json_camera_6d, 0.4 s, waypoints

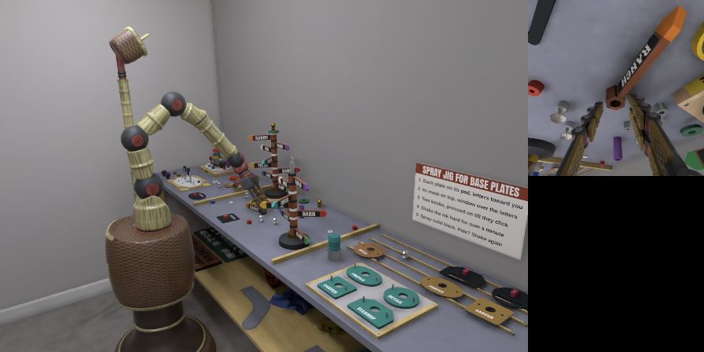R 0 156 2020, 50 86 9, 33 -28 90, 46. Base. Camera 761, -5 -96 -28
{"arm": {"position": [0.000, 0.156, 2.020], "rotation": [-0.803, 0.418, 0.424, 0.328, -0.285, 0.901], "gripper": 0.046}, "base": [0.000, 0.000, 0.000]}

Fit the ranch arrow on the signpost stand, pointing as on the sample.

{"arm": {"position": [0.001, 0.157, 2.020], "rotation": [-0.803, 0.419, 0.424, 0.327, -0.286, 0.901], "gripper": 0.021}, "base": [0.000, 0.000, 0.000]}
